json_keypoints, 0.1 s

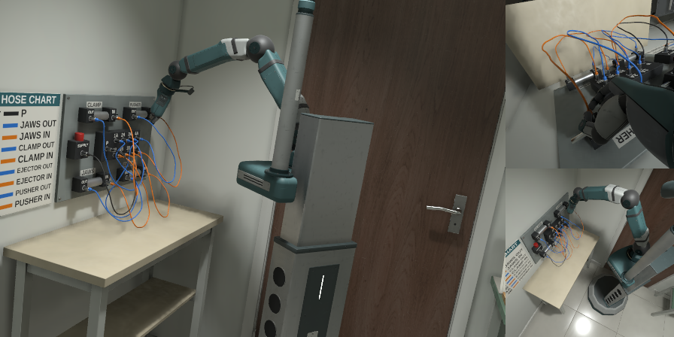R 658 270 380, 81 -16 -56, -39 57 -72, 0, tips 19 35 105, 19 56 107, 7 45 63. Base. Camera -1252 1143 602, 79 -58 -18, -56 -81 15
{"arm": {"points": [560.6, 289.2, 447.0, 662.2, 264.6, 387.1, 654.2, 276.2, 372.3], "thumb": [19.3, 35.1, 105.3], "index": [18.8, 56.0, 106.5], "middle": [6.6, 45.2, 63.2]}, "base": [0.0, 0.0, 0.000]}

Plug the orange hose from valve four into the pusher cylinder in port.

{"arm": {"points": [566.2, 291.7, 449.4, 668.0, 267.1, 389.9, 660.3, 278.6, 375.4], "thumb": [19.8, 51.2, 96.4], "index": [21.9, 40.7, 97.5], "middle": [6.6, 45.3, 63.3]}}
